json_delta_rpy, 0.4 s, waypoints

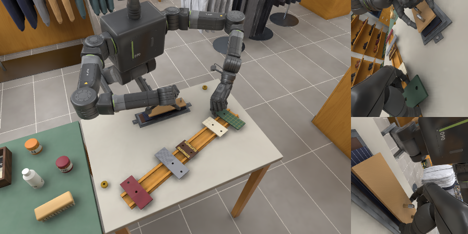R 408 -34 43, 12 48 -87, -96 27 1, 34, tips 14 12 124, 14 77 125, 6 45 63, -10 43 56, -22 42 51. L 566 115 22, 34 2 -94, -7 100 0, 39, tips 15 -9 125, 15 -83 125, 7 -44 74, -10 -40 66, -21 -39 60. Base. Camera 1026 -527 872, -50 40 -76, 63 78 0

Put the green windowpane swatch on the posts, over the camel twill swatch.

{"right": {"position": {"x": 0.6, "y": -0.6, "z": -15.7}, "rotation": {"roll": -0.1, "pitch": -0.1, "yaw": -0.1}, "grip": 0.20, "thumb": {"thumb_x": 2.8, "thumb_y": 23.0, "thumb_z": -4.0}, "index": {"index_x": 3.0, "index_y": -21.9, "index_z": -4.9}, "middle": {"middle_x": 0.0, "middle_y": 0.0, "middle_z": -0.1}, "ring": {"ring_x": -0.3, "ring_y": -0.1, "ring_z": -0.1}, "little": {"little_x": 0.4, "little_y": -0.4, "little_z": 0.5}}, "left": {"position": {"x": 0.0, "y": -0.1, "z": 0.1}, "rotation": {"roll": 0.1, "pitch": -0.1, "yaw": 0.6}, "grip": 0.21, "thumb": {"thumb_x": -0.1, "thumb_y": -5.4, "thumb_z": 0.0}, "index": {"index_x": 0.0, "index_y": 7.9, "index_z": 0.0}, "middle": {"middle_x": 0.0, "middle_y": -0.4, "middle_z": -0.3}, "ring": {"ring_x": -0.1, "ring_y": -0.1, "ring_z": -0.6}, "little": {"little_x": 0.6, "little_y": -0.1, "little_z": -0.8}}, "base": {"forward": -0.7, "left": 0.1, "turn_left": 0.0}}
